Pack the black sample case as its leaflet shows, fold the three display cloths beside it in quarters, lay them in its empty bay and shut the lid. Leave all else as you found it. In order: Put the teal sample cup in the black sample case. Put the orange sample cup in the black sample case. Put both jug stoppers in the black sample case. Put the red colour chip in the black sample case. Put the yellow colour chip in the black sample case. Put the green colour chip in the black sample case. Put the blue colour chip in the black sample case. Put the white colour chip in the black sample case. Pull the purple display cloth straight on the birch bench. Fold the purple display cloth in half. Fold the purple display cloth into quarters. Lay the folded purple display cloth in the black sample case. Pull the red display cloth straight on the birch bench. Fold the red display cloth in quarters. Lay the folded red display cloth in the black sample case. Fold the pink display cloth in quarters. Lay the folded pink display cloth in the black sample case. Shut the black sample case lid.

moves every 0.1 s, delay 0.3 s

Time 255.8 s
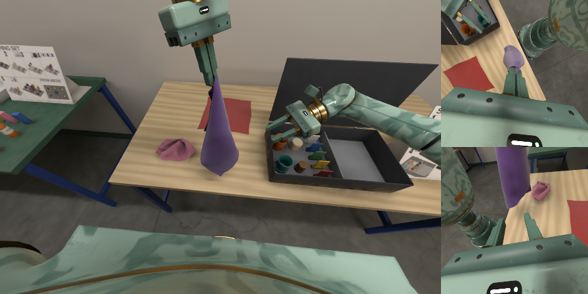C555 R541593328415547477474499596040e619556276 L497547324518596481424501435002e423495301 E505555

R495496505502492496500 L502500496501514501500
R494496505502492495500 L502500497502514501500
R492496506502492496500 L503500498502515500500
R491497506502492496500 L503499497502515500500
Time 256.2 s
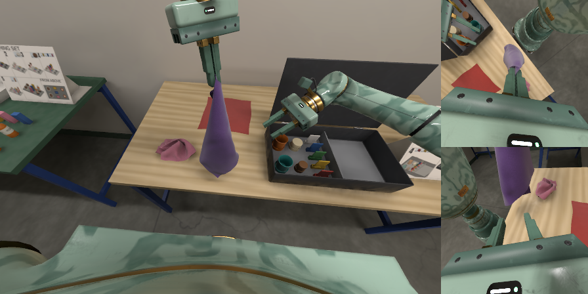C555 R540592330421553469463499593040e613553282 L499547322512597479412501453002e427494301 E505555

R491497506503492496500 L503499497502514500500
R490496506503492496500 L503499497502514500500
R490497506503492496500 L503500497501515501500
R490497506503492496500 L503500497501515501500
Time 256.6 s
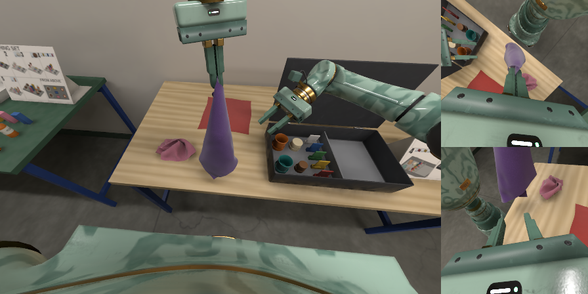C555 R536590333428558462452498588040e606549289 L500547321507598480404502474002e431493301 E505555

R490497506503492496500 L503500497502514500500
R489496506503492496500 L503499497502514500500
R489497506503492496500 L503499497502515500500
R490497506503492496500 L503500497502515500500
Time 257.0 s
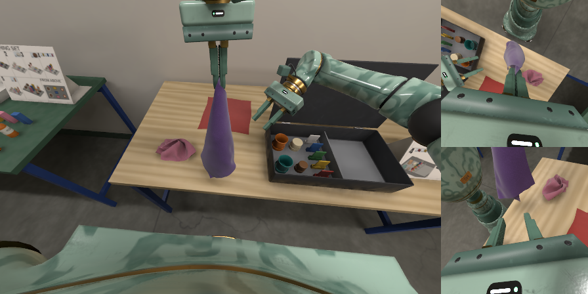C555 R532589336437564456442498581040e597546295 L501547320502598481400501495002e434492301 E505555

R491497506503492496500 L503500497502514500500
R491497506503493497500 L503499498502513500500
R491497506502493497500 L503499498502513500500
R492497505502494497500 L502500498501511500500
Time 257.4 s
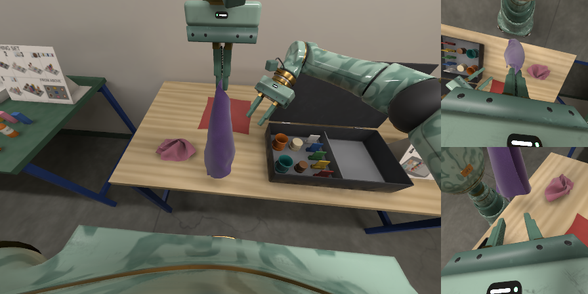C555 R527588339446569452432498573040e587542300 L503547319498599484402501517002e436492300 E505555

R493498504502495497500 L502500498501510500500
R495498503502496498500 L502499498501508500500
R497498502501497498500 L502499498501506500500
R498498501501498499500 L501500498501504500500
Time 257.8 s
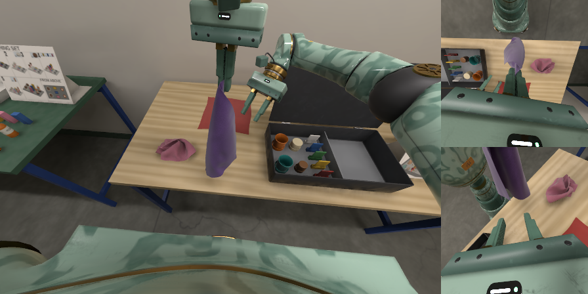C555 R524587341454573449426499567040e578539303 L504547319496599486406501534002e438491300 E505555

R498499501501498499500 L500500499500502500500
L500499499500501500500
hold
hold
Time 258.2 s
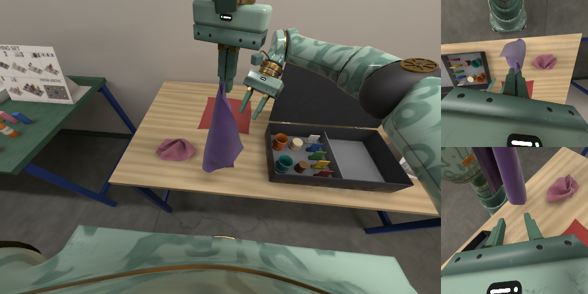C555 R523587342457574449423500564040e574538304 L504547318495599487408500540002e439491300 E505555

hold
hold
hold
hold
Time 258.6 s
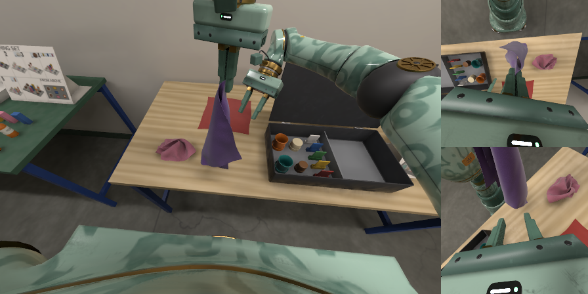C555 R523587342457575449423500564040e573538304 L504547318495599487408500540002e439491300 E505555

hold
hold
hold
hold
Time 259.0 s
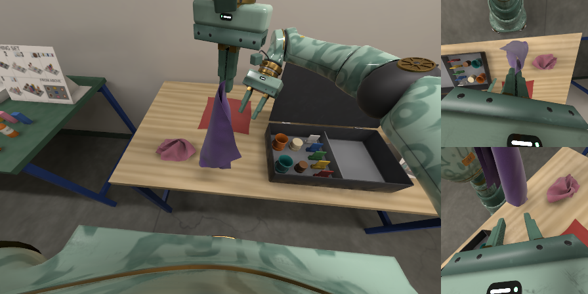C555 R523587342457575449423500564040e573538304 L504547318495599487408500540002e439491300 E505555

hold
hold
hold
hold
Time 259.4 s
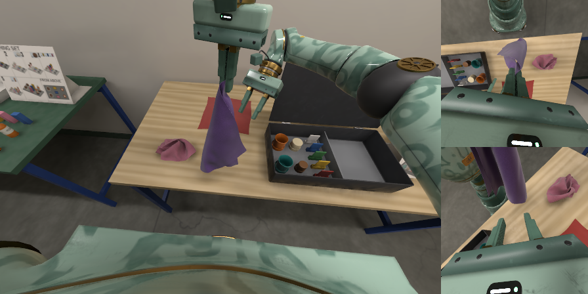C555 R523587342457575449423500564040e573538304 L504547318495599487408500540002e439491300 E505555

hold
hold
hold
hold
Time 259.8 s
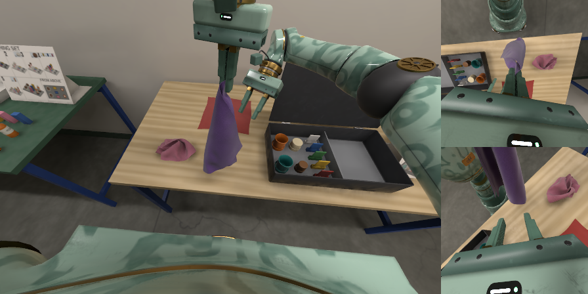C555 R523587342457575449423500564040e573538304 L504547318495599487408500540002e439491300 E505555

hold
hold
hold
hold
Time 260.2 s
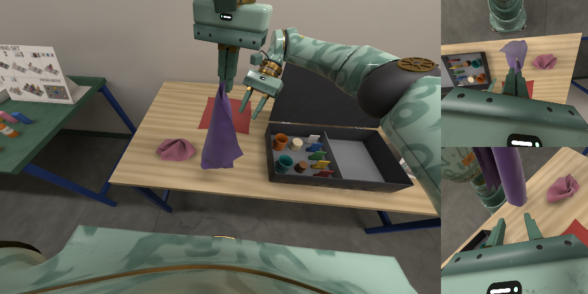C555 R523587342457575449423500564040e573538304 L504547318495599487408500540002e439491300 E505555

hold
hold
hold
hold
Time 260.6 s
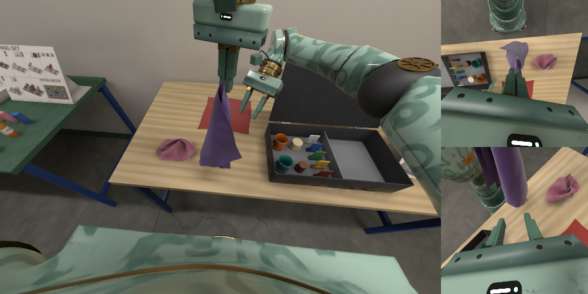C555 R523587342457575449423500564040e573538304 L504547318495599487408500540002e439491300 E505555

hold
hold
hold
hold
